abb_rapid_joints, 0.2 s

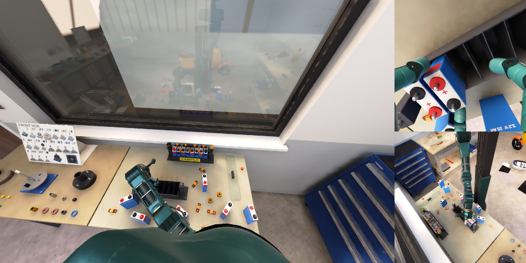R joints -79 21 83 -12 -66 -160, 194 472 963, -1 0 -100, -49 -87 0, 90, tips 0 -53 152, 46 26 153, -46 27 153. Torso joints 835. Base. Head 34 46. Camera 97 46 1731, 57 39 -72, 56 -83 0
MoveAbsJ [-78.9,21.2,83.1,-12.4,-66.4,-160.5], vmax, fine, tool0;
g_MoveTo 90.0;
Set_thumb [0.0,-53.4,152.5];
Set_index [45.7,26.4,152.6];
Set_middle [-46.5,26.8,152.9];
Set_torso [834.6];
Set_base [0.0,0.0,0.0];
Set_head [34.3,45.9];

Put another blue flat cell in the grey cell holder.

MoveAbsJ [-78.8,21.3,85.1,-12.2,-68.4,-161.0], vmax, fine, tool0;
g_MoveTo 89.6;
Set_thumb [0.0,-53.1,152.4];
Set_index [45.3,26.5,152.8];
Set_middle [-46.4,26.1,152.9];
